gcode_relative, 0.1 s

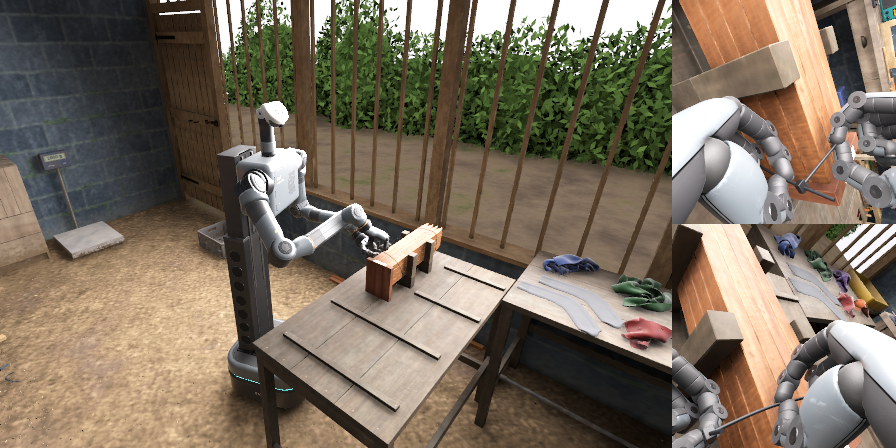R 572 -17 974, 11 -4 -99, 94 32 9, 0, tips 16 40 107, 24 48 108, 6 44 68, -13 40 60. L 517 -1 945, 18 -98 2, -79 -13 60, 0, tips 15 -41 107, 24 -48 108, 6 -45 63, -14 -43 57. Base. Camera 873 -1435 1815, -30 85 -44, 94 34 0

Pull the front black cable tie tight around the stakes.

T1 M100 (middle) 0.0 0.0 -1.9
